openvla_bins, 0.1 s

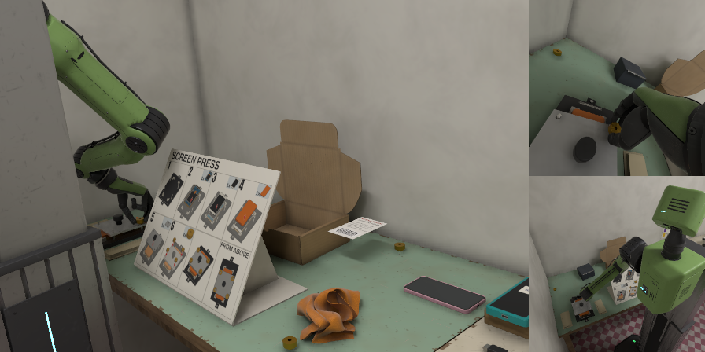R -353 119 1539, 15 94 29, 92 -24 31, 18, tips 15 31 124, 24 65 125, 6 64 125, -10 43 56. Base. Camera 528, -10 -96 -26

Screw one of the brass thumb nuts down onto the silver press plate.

128 128 128 120 86 120 49 128 126 128 128 130 128 128 130 128 128 128 128 128 128 128
